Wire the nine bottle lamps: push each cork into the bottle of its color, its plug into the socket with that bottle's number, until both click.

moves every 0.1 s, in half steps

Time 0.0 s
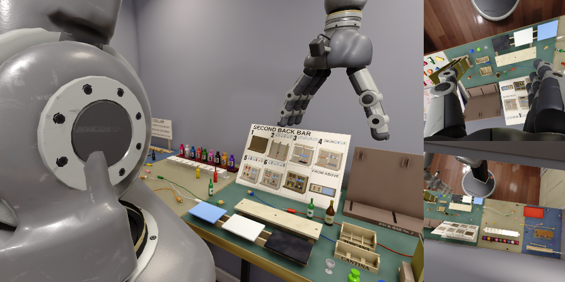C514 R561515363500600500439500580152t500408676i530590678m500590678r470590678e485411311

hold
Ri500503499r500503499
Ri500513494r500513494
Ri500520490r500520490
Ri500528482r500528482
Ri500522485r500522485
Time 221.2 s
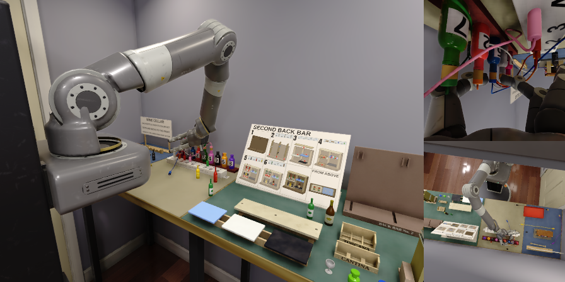C514 R472576542470555578407500464022t500476658i530625657m500522660r470623658e502466421

R497446486490504498500t500499500
R493446472480510496500
R485466470474512497500e481448476
R485492474474512497500e523498470
R491506478474512497500e541528470
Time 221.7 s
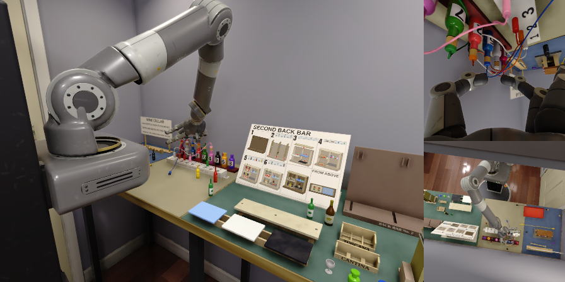C514 R470566535477568570404496472024t500475658i530625657m500522660r470623658e499454414

R489510474470512497500e531526482
R477512467465510497500e511514499
R477514467465508497500
R479514468463506498500
R484514468462504497500
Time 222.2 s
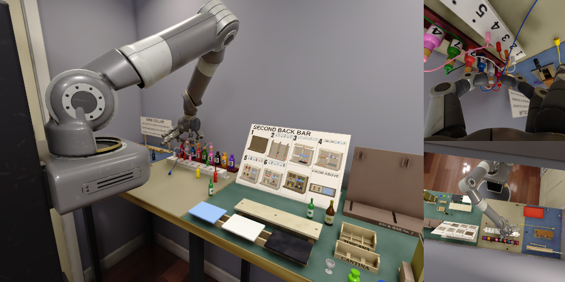C514 R466570526485587547402492483024t500475658i530625657m500522660r470623658e502458414

R482514469462502497500
R480514470461500497500
R483514471461500497500
R483514471462500497500
R482514469462498497500
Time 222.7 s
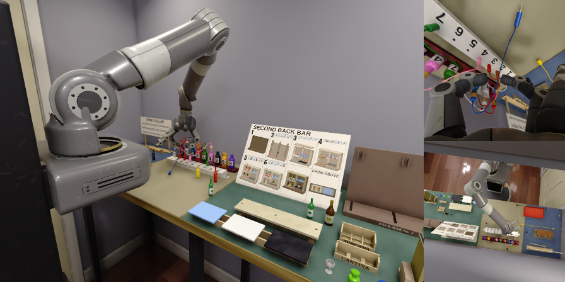C514 R461574517488598514401490487024t500475658i530625657m500522660r470623658e495460424

R482514469462498497500
R483514471462500497500
R483514471461500497500
R482516469462500499500
R483516471463498498500
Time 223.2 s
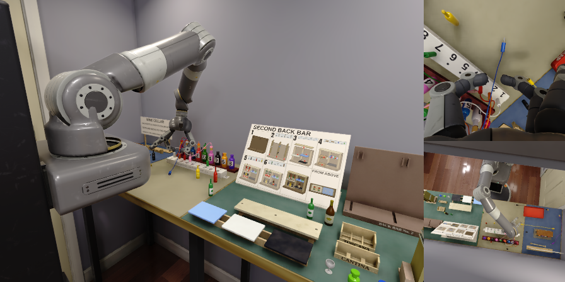C514 R456577507489597479401487491024t500475658i530625657m500522660r470623658e485466436

R483516471462498497500
R483514471462498497500
R482516469462498499500
R484516468462498499500
R485522470463498498500
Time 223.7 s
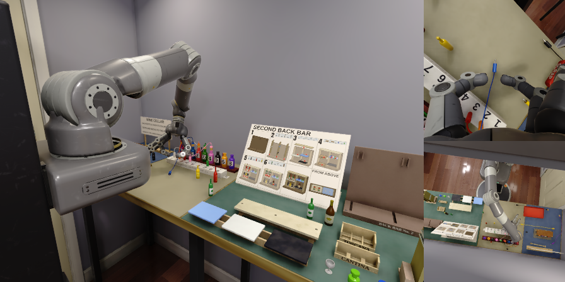C514 R452581498491584446401485493024t500475658i530625657m500522660r470623658e473478449

R483536471465498497500
R485548474468498498500
R492550484
R499544494493500499500
R501522497
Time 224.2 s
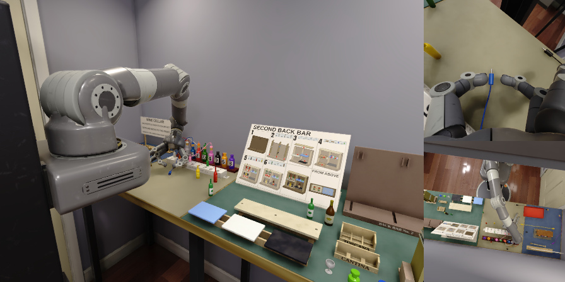C514 R449592492492570429401485496024t500475658i530625657m500522660r470623658e463494456

hold
R500500500
hold
R502502499t500506500m500495500r500501499
R500512500503500501500
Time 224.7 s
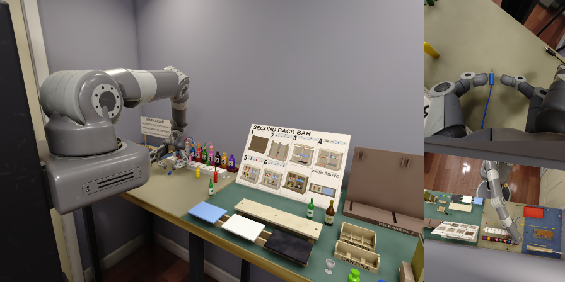C514 R449593492492570429401485496022t500476658i530625657m500522660r470623658e463495456

R500522500m500495500
R500522500t500504500m500495500e504522503
R500520500t500503500m500495500
Rt500503500m500495500
Rt500504499m500495500
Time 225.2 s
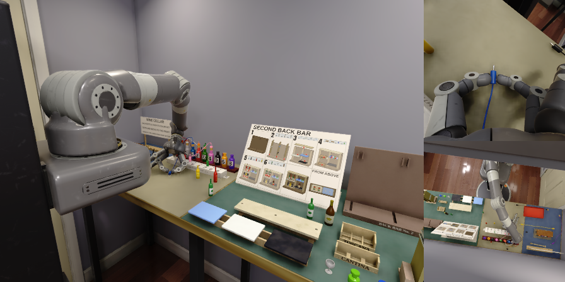C514 R449598492492570429401485496008t500482659i530625657m500514660r470623659e464499457

Rt500504499m500495500
R500500500t500504500m500495500
Rt500502498i500499501m500494497
Rt500507495i500494505m500487491r500498501
Rt500511492i500493506m500480486r500494505
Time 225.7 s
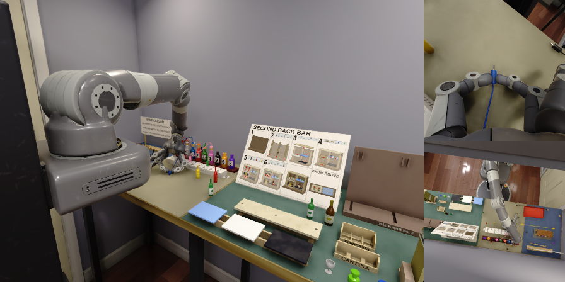C514 R449598492492570429401485496005t500484659i530624657m500512661r470622659e464499457

Rt500512492i500493506m500479486r500492507
Rt500514492i500492506m500478486r500493505
Ri500492506r500494504
Ri500492506r500494504
Rt500514491i500492505m500478485r500492505
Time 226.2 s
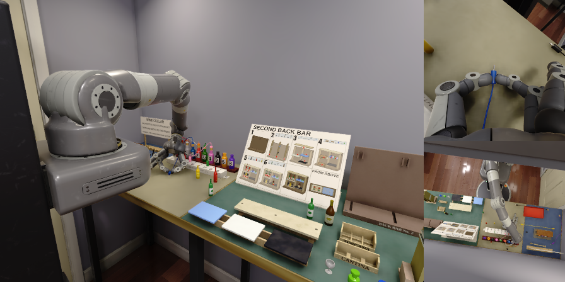C514 R448598492492570430401484496004t500484659i530612667m500511661r470613666e464499457

R502496499i500492505r500492505
R502480499
R504464500504500498500i500493504r500492505
R511456504514498497500r500492504
R519458506525498496500
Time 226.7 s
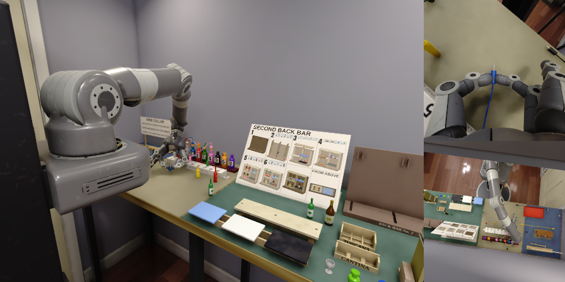C514 R450592493493574433401486494004t500484659i530601674m500511661r470604672e467491454

R523470506532498497500i500497501r500495503
R526484507535496498500r500495502
R524490508536496500500i500498501r500495502
R527492509536496500500i500496501r500497501e556446447
R527492509536496500500r500498501e555454445
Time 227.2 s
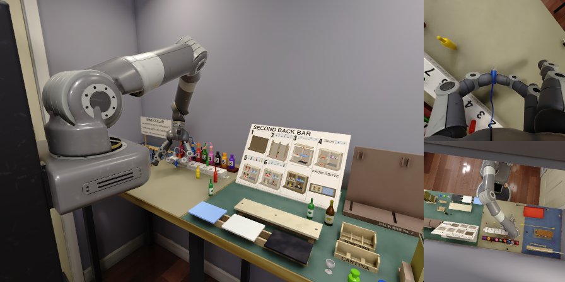C514 R457587495497592460401491487004t500484659i530598675m500511661r470595676e481472442

R526492507537496502500
R526492507535496503500
R526492507535494503500
R526492507536494504500
R527492509536494504500
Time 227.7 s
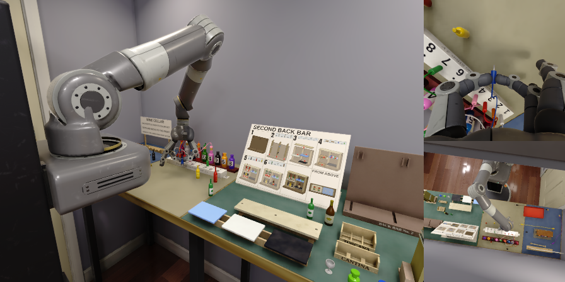C514 R464586498496600493402495480004t500484659i530594676m500511661r470594677e494461426

R526492507536494504500
R526494507537494506500
R526494507535492507500
R526494507535492507500
R527494509535494507500
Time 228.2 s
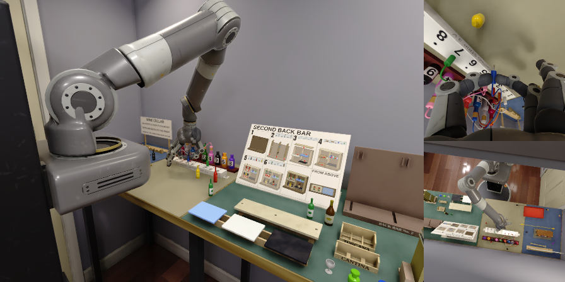C514 R471584501490596526404498472004t500484659i530594676m500511661r470594677e504457410

R527494509536494509500
R528494506536492509500e540516442
R528494506536492509500
R525494510534492510500
R522498513534492510500e540542455
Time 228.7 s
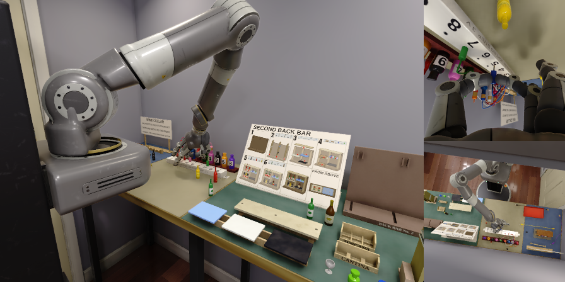C514 R477581504480582554406500465004t500484659i530594676m500511661r470594677e513460396

R516506523531492509500
R508510529524494508500
R501514533513498504500
R494514528
R495508516502500499500
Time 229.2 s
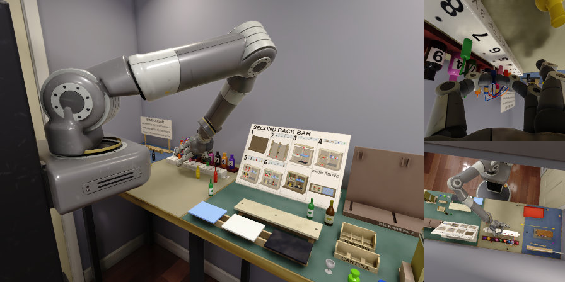C514 R479584512473570567408502461004t500484659i530594676m500511661r470594677e522477391

hold
hold
hold
hold
R500506500
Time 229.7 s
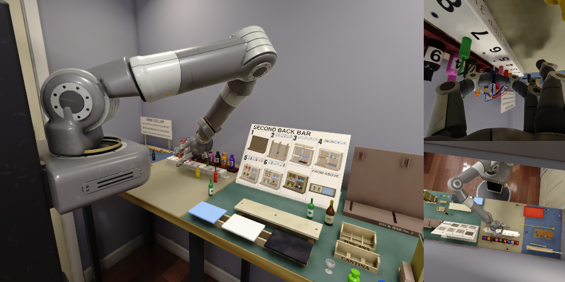C514 R478584513474569567408502461004t500484659i530594676m500511661r470594677e523479390

R502510499
R502510499499500498500
R502508499
R499508498
R500510500
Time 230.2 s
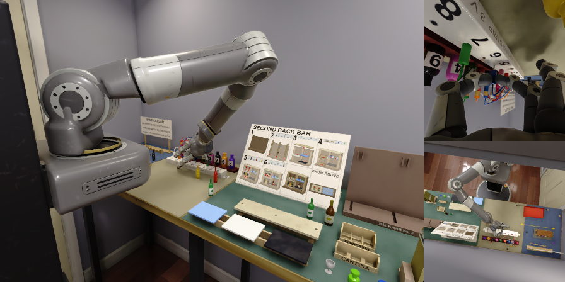C514 R479587512474570567408503461004t500484659i530594676m500511661r470594677e524482390

R500512500
R500512500
hold
hold
hold
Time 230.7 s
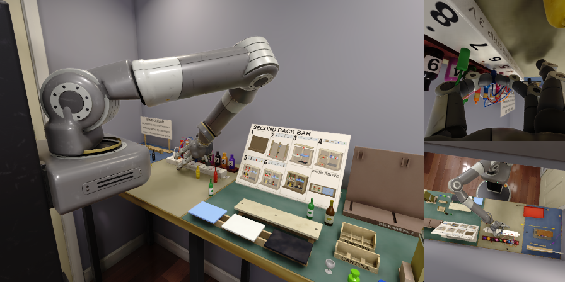C514 R479589513474570567408503461004t500484659i530594676m500512661r470594677e524484390

hold
R500500500
hold
hold
hold
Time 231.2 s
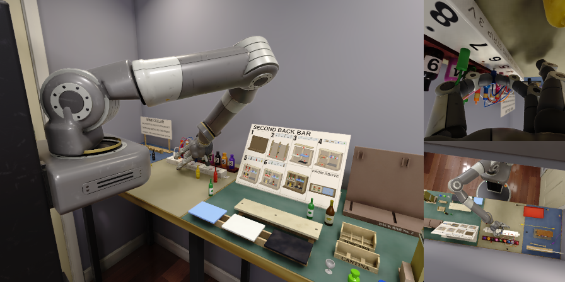C514 R479589513474570567408503461004t500484659i530594676m500511661r470594677e524484390

Ri500502500m500479486r500502499
Rt500508494i500511495m500488491r500512494
Rt500500498i500518490m500500497r500521487
Rt500496500i500521487m500506499r500522486
Rt500495500i500519487m500507500r500518487
Rt500495500i500513490m500507501r500511492
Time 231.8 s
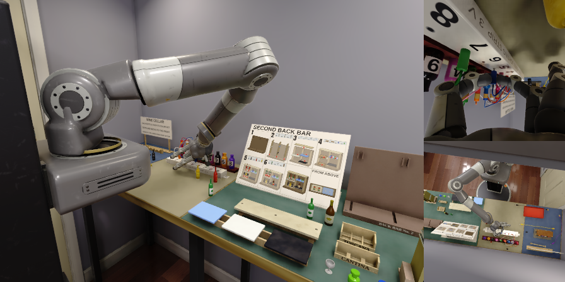C514 R479589513474570567408503461010t500482658i530617664m500515660r470617663e524484390

Rt500498500i500508493m500503501r500507494
Rm500501500r500504496
Rr500503498
R500502500497500499500
R498504501493500499500
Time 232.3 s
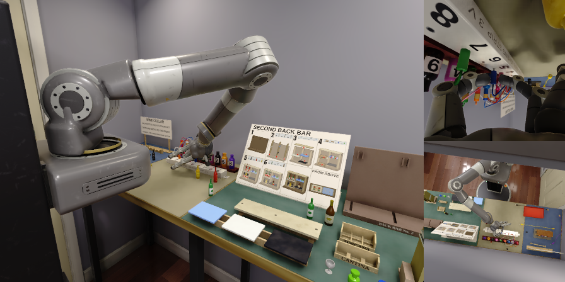C514 R479589512474570566408503461016t500479658i530624657m500518660r470625656e524483391

R496502504488498499500e468442547
R498496510487500497500e463440550
R502494513487502496500e473462536
R497496508486500498500e489492519
R496498502491500500500
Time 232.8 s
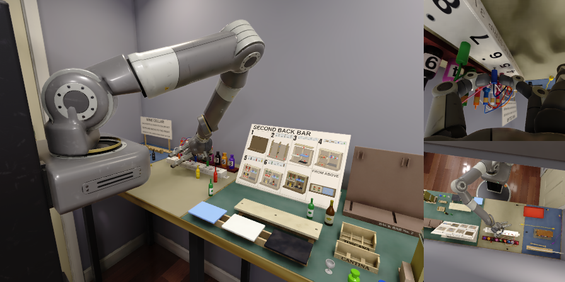C514 R478589514476578558408500461016t500480658i530625657m500518660r470625657e517473400

R498498501496500500500
hold
hold
Rt500504500m500496500
Rt500505500m500495500
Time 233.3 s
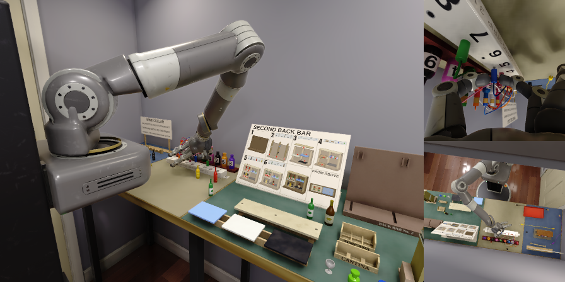C514 R478588515476579556408499461015t500480658i530625657m500518660r470625657e517473401

Rt500505500m500495500
Rt500499500m500498500
Rt500504497i500497503m500491495r500498501
Rt500510493i500495505m500482488r500495504
Rt500515490i500493506m500476484r500492507
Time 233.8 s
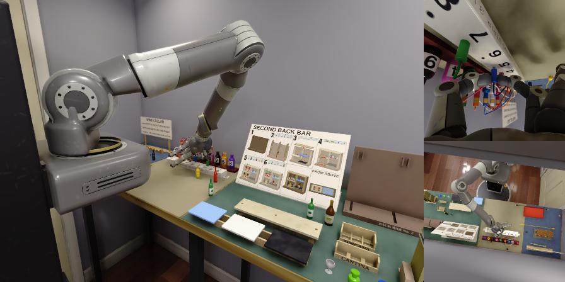C514 R478588515476579556408499461007t500483658i530623658m500513659r470620661e517473401

Rt500514491i500492506r500492506
Rt500515492i500492506r500494505
R500504500i500492506r500494504
R500508500i500492505r500494504
R500514500t500514492i500492505m500477486r500494504
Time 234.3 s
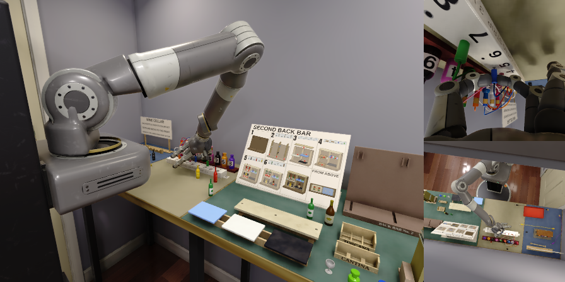C514 R478589515476579556408499461006t500484657i530611668m500513659r470610669e517473401

R500518500i500492505r500494503
R501520497i500492505r500496502
R501522497i500492505r500497502
R501526497i500494503r500495502
R501530497
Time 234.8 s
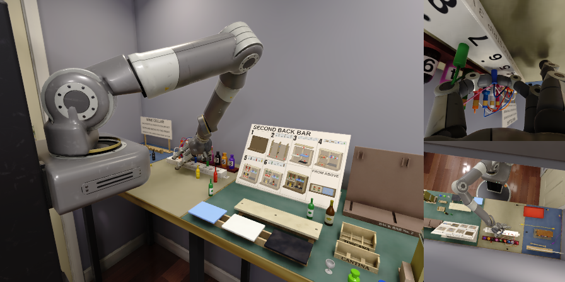C514 R478591515476579556408500461006t500484656i530599675m500513659r470603673e517474403

R501524497r500498501
Ri500497501r500496502
hold
hold
R501518497t500512494i500502499m500479488r500502499
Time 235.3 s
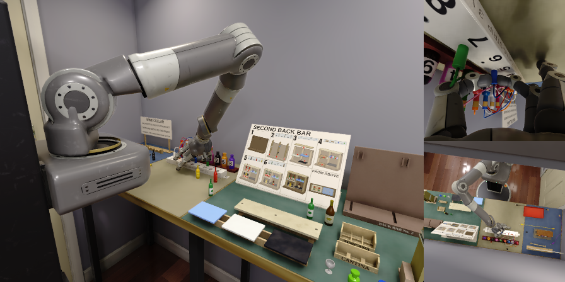C514 R478591515476579556408500461006t500484656i530595676m500513658r470596676e517474403

R501514497t500505498i500514493m500489495r500514492
R501512497t500497501i500521487m500502500r500522486
Rt500494502i500525483m500507502r500520487
Rt500494502i500516489m500508502r500516489
Rt500495502i500511492m500507502r500510492
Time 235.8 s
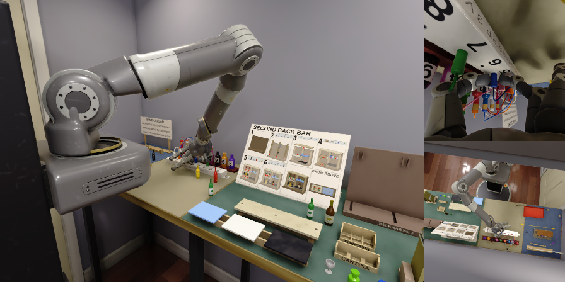C514 R478592515475579556408499461017t500479657i530622659m500519660r470621660e517475403

Rt500497501m500502501
hold
Rt500498501m500499500r500503497
Rr500503497
R500498500t500495501m500503500
R501482497t500492501m500505500
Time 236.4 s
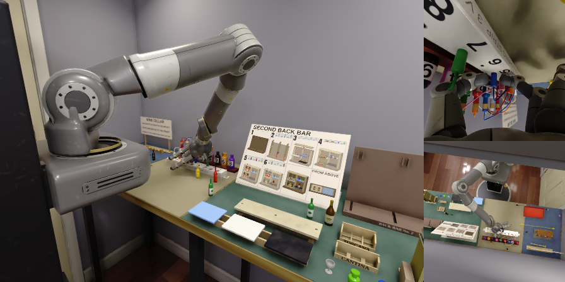C514 R478592515476579556408499461020t500477658i530625657m500520661r470622659e517474403

R502464495t500494500
R504446480497500499500t500497499
R507438461492498497500t500500499
R510446439486498494500
R510464421480498492500t500501500
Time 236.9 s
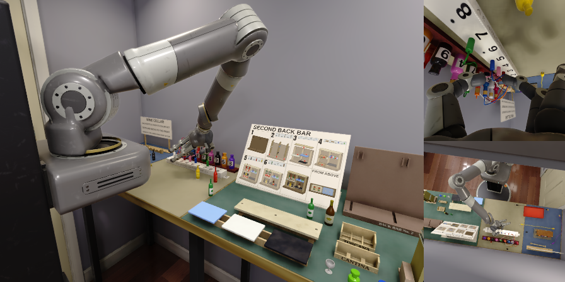C514 R480579506478583551408499461030t500471658i530625657m500525661r470622659e517465393

R511476414477496489500
R511486411477496489500
R511502416478496491500e487466471
R510516426480498492500e489478483
R506528454487498496500
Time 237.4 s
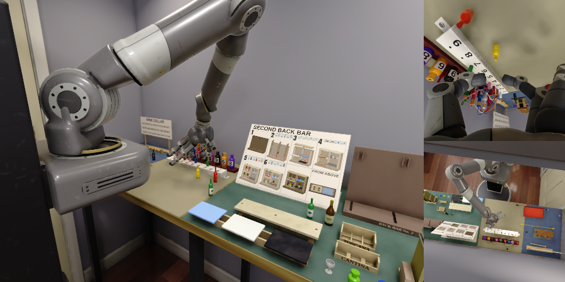C514 R483577483485593534409500458030t500472658i530625657m500525661r470622659e512453383

R503532483
R501520497497500499500
hold
hold
R500500500
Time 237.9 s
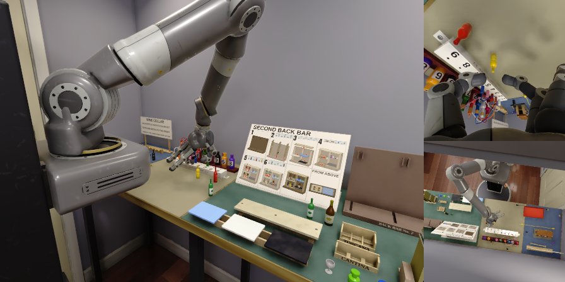C514 R483581480485594531409500458030t500472658i530625657m500525661r470622659e513453385

R499504503t500504500m500495499r500503498
R496520506t500505500m500494499
R494534510
R495534507t500504500m500495500
R499524503t500503500m500495500
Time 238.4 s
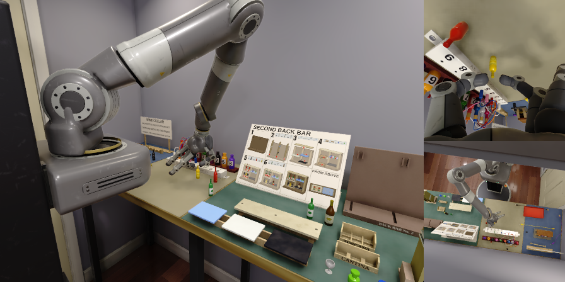C514 R482587482485594531409499458020t500477658i530625657m500520660r470624657e513456390

R502512499t500503500m500495500
Rt500503500m500495500
Rt500504500m500495500
Rt500504500m500495500
Rt500504500m500495500
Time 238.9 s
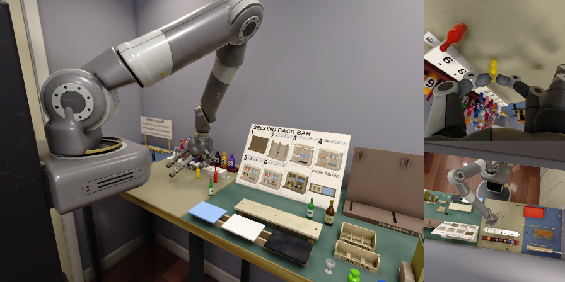C514 R482589482485594531409500458008t500481658i530625657m500512660r470625657e513457391

Rt500505499m500495500
Rt500505499m500496500
Rt500502498m500496498
Rt500507495i500496503m500487492r500495505
Rt500512492i500493506m500479485r500493506
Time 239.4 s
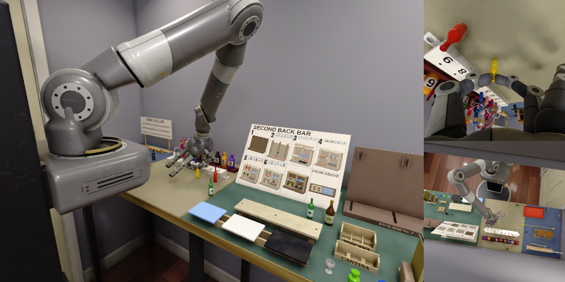C514 R482589482485594531409500458002t500484658i530624658m500509660r470624657e513457391

Rt500514491i500493506m500477484r500493506
R500492500t500515492i500492506m500477484r500490508
R498484496i500492506r500493505
R493486481i500492506r500495503
R488490468i500492505
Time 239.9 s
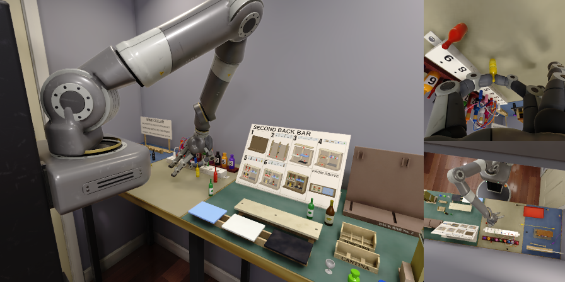C514 R482586480485594531409500458000t500485657i530612667m500508660r470608670e512455389

R486496460i500492505r500501499
R486502460i500492505r500503498
R492508475i500492504m500476483
R497512490e504506503
R499514498e505510506
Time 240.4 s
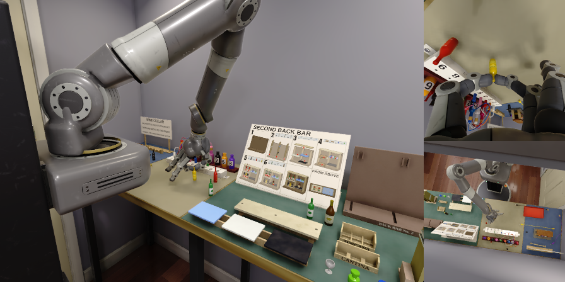C514 R479587473485594531409500458000t500486657i530600674m500508660r470604673e511451386

R500512500i500495502e504508507
hold
hold
hold
Rt500507496m500487492r500502499
Rt500500501i500501500m500499500r500501500
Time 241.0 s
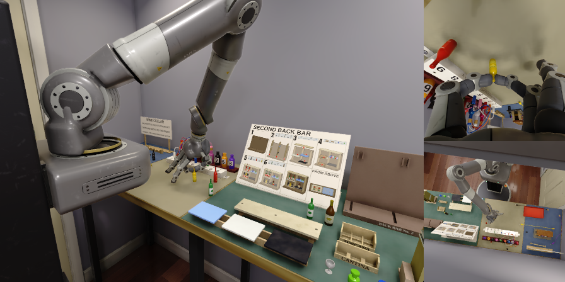C514 R479589473485594531409500458000t500486657i530595676m500508660r470604673e511452387

Rt500498500m500501500
Rt500497500m500503500
Rt500496500m500503500
Rt500491501i500508496m500510500r500506496
Rt500483502i500516490m500516500r500508495
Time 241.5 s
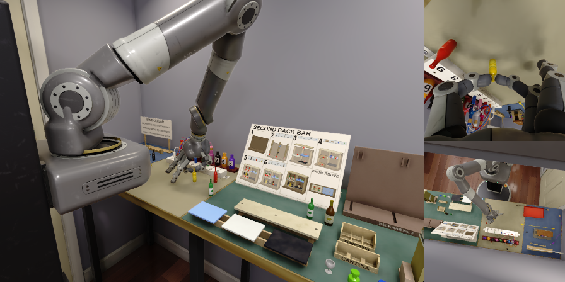C514 R479589473485594531409500458008t500481657i530598675m500513660r470604673e511452387

Rt500484502i500520487r500514490
Rt500494501i500516489m500508500r500510492
Rt500500499i500512492r500513489
Rt500503499i500508494r500509493
Ri500506495r500508493
